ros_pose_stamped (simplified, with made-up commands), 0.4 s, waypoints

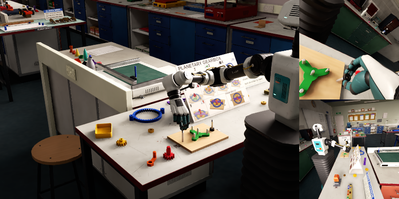R 357 -317 97, 0 0 -100, 9 100 0, 17, tips 15 29 124, 24 61 125, 7 62 125, -10 43 56, -22 42 51. Base. Camera 1120 1045 885, -37 -85 -38, -91 41 -3
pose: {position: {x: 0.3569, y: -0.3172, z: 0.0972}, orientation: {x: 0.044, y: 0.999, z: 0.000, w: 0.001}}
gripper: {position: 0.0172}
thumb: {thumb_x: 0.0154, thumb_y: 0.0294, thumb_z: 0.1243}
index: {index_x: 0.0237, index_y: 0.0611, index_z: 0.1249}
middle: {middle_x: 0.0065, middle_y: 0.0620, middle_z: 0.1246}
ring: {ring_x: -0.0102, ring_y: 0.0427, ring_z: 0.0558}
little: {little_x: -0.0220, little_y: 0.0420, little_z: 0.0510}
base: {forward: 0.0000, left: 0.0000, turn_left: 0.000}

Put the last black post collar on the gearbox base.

pose: {position: {x: 0.3571, y: -0.3174, z: 0.0867}, orientation: {x: 0.044, y: 0.999, z: 0.000, w: 0.001}}
gripper: {position: 0.0017}
thumb: {thumb_x: 0.0164, thumb_y: 0.0373, thumb_z: 0.1223}
index: {index_x: 0.0231, index_y: 0.0576, index_z: 0.1239}
middle: {middle_x: 0.0058, middle_y: 0.0580, middle_z: 0.1232}
ring: {ring_x: -0.0103, ring_y: 0.0427, ring_z: 0.0558}
little: {little_x: -0.0213, little_y: 0.0411, little_z: 0.0516}
base: {forward: 0.0000, left: 0.0002, turn_left: 0.000}
